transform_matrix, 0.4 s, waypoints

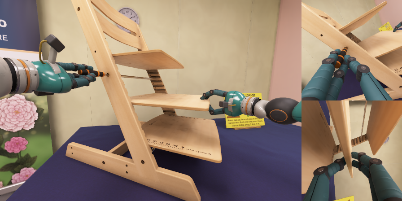R 708 -280 296, 90 44 2, -2 -2 100, 3, tips 0 -16 144, 12 5 146, -12 5 145. L 580 135 380, 90 -43 3, -35 -77 -52, 0, tips 0 -12 147, 12 -37 157, -12 -13 156. Base. Head -4 8. Camera 200 -7 361, 99 -7 -13, -7 -100 0
right matrix: -0.445 -0.015 0.895 0.708 0.895 -0.019 0.445 -0.280 0.010 1.000 0.022 0.296; gripper: 0.003; thumb: 0.000 -0.016 0.144; index: 0.012 0.005 0.146; middle: -0.012 0.005 0.145
left matrix: -0.253 -0.354 0.900 0.580 -0.460 -0.774 -0.434 0.135 0.851 -0.524 0.033 0.380; gripper: 0.000; thumb: 0.000 -0.012 0.147; index: 0.012 -0.037 0.157; middle: -0.012 -0.013 0.156
base: 0.000 0.000 0.000
head: -0.074 0.131

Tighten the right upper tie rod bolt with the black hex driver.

right matrix: -0.446 -0.013 0.895 0.709 0.895 -0.019 0.445 -0.280 0.011 1.000 0.020 0.295; gripper: 0.000; thumb: 0.000 0.015 0.125; index: 0.012 -0.017 0.134; middle: -0.012 -0.016 0.134
left matrix: -0.338 -0.288 0.896 0.585 -0.624 -0.645 -0.442 0.138 0.705 -0.708 0.038 0.373; thumb: 0.000 -0.045 0.117; index: 0.012 0.029 0.137; middle: -0.012 -0.033 0.158
